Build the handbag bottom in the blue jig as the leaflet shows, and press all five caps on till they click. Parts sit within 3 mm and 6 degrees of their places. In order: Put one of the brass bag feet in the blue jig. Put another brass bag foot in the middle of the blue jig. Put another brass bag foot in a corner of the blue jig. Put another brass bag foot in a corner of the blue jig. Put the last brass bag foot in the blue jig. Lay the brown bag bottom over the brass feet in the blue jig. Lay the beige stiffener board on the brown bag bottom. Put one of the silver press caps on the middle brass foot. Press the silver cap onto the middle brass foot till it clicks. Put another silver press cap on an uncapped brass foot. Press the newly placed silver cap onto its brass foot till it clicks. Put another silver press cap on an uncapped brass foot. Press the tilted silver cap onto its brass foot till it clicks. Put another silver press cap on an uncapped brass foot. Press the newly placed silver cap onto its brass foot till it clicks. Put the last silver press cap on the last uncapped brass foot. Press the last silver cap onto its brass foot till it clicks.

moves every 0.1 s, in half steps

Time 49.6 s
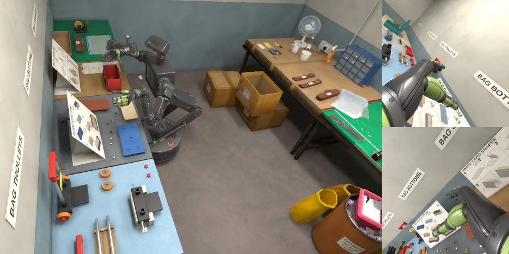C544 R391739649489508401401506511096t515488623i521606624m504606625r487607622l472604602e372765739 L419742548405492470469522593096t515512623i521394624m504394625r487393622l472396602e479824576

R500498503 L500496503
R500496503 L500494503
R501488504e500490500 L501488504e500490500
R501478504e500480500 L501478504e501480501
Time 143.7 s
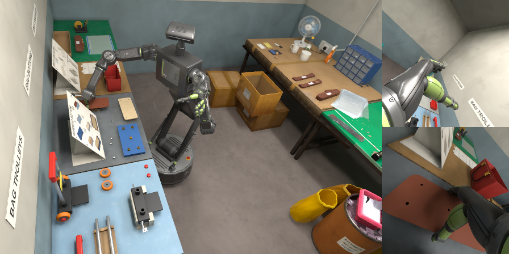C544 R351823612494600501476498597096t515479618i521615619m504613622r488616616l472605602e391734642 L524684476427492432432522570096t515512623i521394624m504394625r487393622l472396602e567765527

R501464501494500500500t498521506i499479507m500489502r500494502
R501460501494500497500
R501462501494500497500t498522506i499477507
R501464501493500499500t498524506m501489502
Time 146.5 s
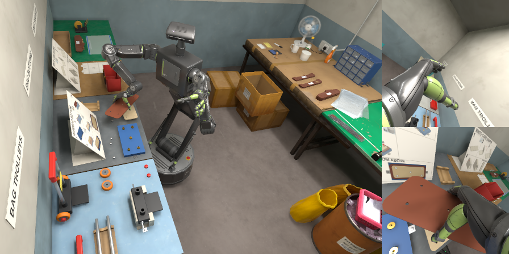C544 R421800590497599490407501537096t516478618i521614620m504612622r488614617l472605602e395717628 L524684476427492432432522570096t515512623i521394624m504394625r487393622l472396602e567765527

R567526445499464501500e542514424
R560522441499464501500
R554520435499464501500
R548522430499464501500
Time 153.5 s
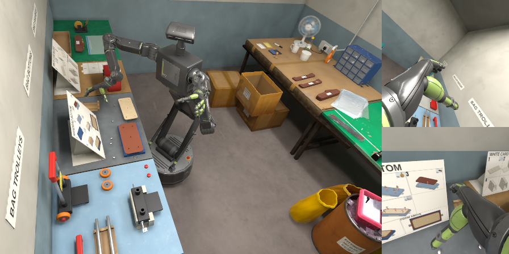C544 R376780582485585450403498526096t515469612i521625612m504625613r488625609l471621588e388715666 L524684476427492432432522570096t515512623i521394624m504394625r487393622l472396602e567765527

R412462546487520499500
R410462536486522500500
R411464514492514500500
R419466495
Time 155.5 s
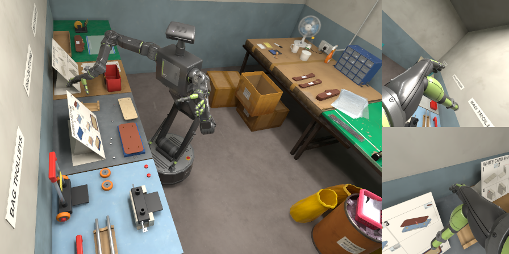C544 R348769585478581446408501538096t515469612i521625612m504625613r488625609l471621588e389714676 L524684476427492432432522570096t515515622i521392623m504391624r487392621l472396602e567765527

Lt500520488i500480487m500484489r500488492l499491494
Lt499518487i500481485m500485488r500480486l498484486
Lt501511490i500488490l498484484
Li500494493m500491493
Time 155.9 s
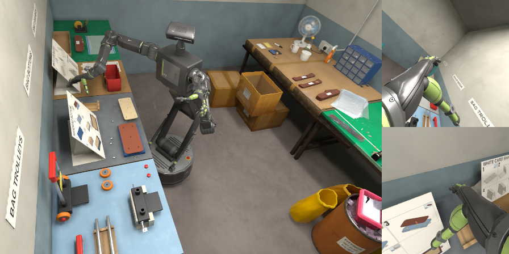C544 R348769585478581446408501538096t515469612i521625612m504625613r488625609l471621588e389714676 L524684476427492432432522570096t515536608i521372609m504375612r487372608l471381590e567765527

Lr500496496
Lt500500499l499495495
L493504504500502497500t500493507i500512510m500512510r500513510l501505506
L473516508498508490500t500488510i500511510m500512510r500512510l502508508
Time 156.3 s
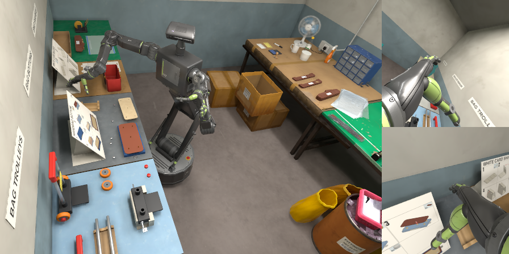C544 R348769585478581446408500538096t515469612i521625612m504625613r488625609l471621588e389714676 L522685476426493433433523571096t515533610i521375612m504375613r487376610l471379589e567765527

L451530511498512482500t500488509i500512510m500512510r500512509l502510510
L431544511498516476500t500490506i500507505m500506504r500506504
L418552513498520473500t500497502i500505502m500502500
L413556513498522470500t500490504i500511504m500505501e510510510
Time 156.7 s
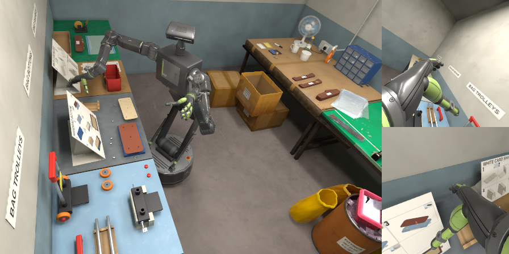C544 R348769585478581446408501538096t515469612i521625612m504625613r488625609l471621588e389714676 L506695479418507443448535578096t515522618i521386619m504384619r487385617l472387596e567769530

L413556513498522470500t500503498i500501500m500501501e509504505
L414558514498524470500t500502498e503502503
L416556521498524470500t500499500i500498499m500499500e499500499
L420554531498522470500t500482506i500509503m500505501e496496496
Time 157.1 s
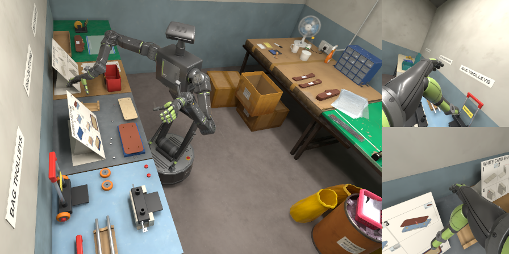C544 R348769585478581446408500538096t515469612i521625612m504625613r488625609l471621588e389714676 L487708484413525457472546584096t515520618i521388620m504385620r487385617l472387596e568769530

L423554543498520470500t500501500i500499500m500501500e491496495
L427556552498520473500t500501500i500498500e484502496
L433554561498518476500t500509497i500493498m500497500e479506499
L439550569500518477500e473508499
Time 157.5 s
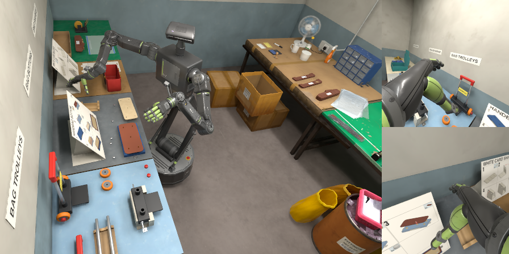C544 R348769585478581446408501538096t515469612i521625612m504625613r488625609l471621588e389714676 L471721496414541469494551586096t515519619i521386620m504385621r487385617l472387596e565770530

L444548576498518476500i500499499m500499500e470506499
L445550580498518476500e465508499
L446548582498516479500e460508501
L446548582498516479500
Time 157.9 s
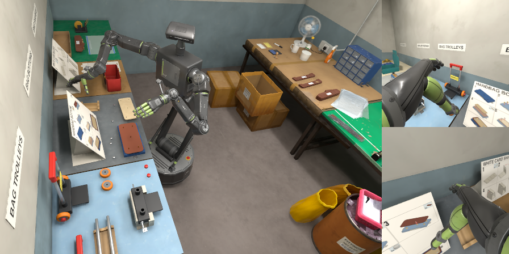C544 R348769585478581446408501538096t515469612i521625612m504625613r488625609l471621588e389714676 L459733514419555479513552584096t515520619i521386619m504385621r487385617l472387596e557772530

L448548580500518477500
L448548580498518476500
L446550582498518476500
L445548580500516477500e438506510
